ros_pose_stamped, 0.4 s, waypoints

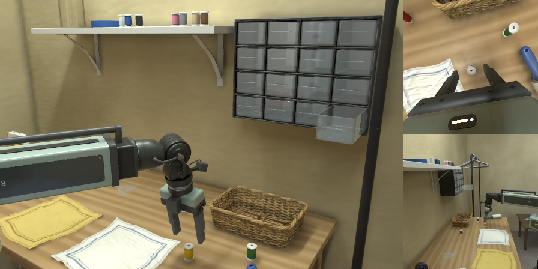R 210 -566 840, 14 -15 -98, -70 -71 1, 70. Camera -641 -434 1363, 94 -19 -27, -20 -98 0
pose: {position: {x: 0.2101, y: -0.5660, z: 0.8397}, orientation: {x: 0.921, y: -0.377, z: 0.091, w: 0.042}}
gripper: {position: 0.0700}

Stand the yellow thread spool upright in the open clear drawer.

pose: {position: {x: 0.2100, y: -0.5660, z: 0.7839}, orientation: {x: 0.921, y: -0.377, z: 0.091, w: 0.041}}
